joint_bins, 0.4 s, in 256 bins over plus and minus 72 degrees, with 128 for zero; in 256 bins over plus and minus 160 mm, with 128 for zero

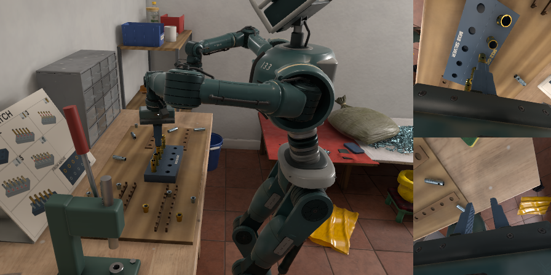R joints 123 75 -124 120 -84 84 57, 373 -339 133, 0 0 -100, -26 -97 0, 32. L joints 101 23 -106 96 -81 77 -7, 456 64 105, 0 -1 -100, 98 22 0, 0. Torso joints 429. Base. Camera 252 1066 598, 4 -90 -42, -100 -5 3

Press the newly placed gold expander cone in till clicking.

128 127 128 127 128 128 128 74 125 127 126 127 125 125 128 0 128 128 128 128
